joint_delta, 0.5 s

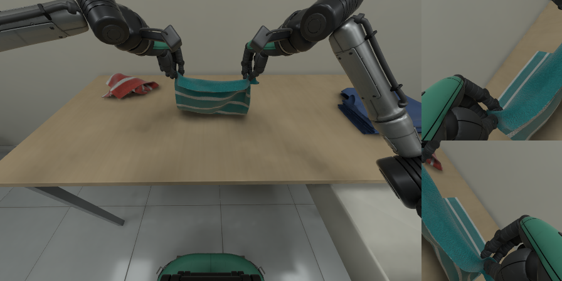R joints 74 36 -37 110 46 -83 20, 611 -118 1006, 29 1 -96, 87 42 27, 0, tips 14 45 122, 24 57 126, 3 61 127, -13 50 122, -27 52 109. L joints 120 50 -93 109 64 -58 44, 615 108 1006, 29 0 -96, -89 38 -27, 0, tips 16 -52 119, 26 -61 127, 4 -47 122, -12 -48 122, -28 -50 109. Torso joints 160. Base. Head 0 35. Camera 189 0 1197, 66 0 -75, 0 -100 0

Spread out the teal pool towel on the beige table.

R428552520608526464553500t505528485i496481492m502486493r500500500l500500500 L502543477608494468564500t504480488i494526489m500502499r500500500l500500500 T499 B500500500
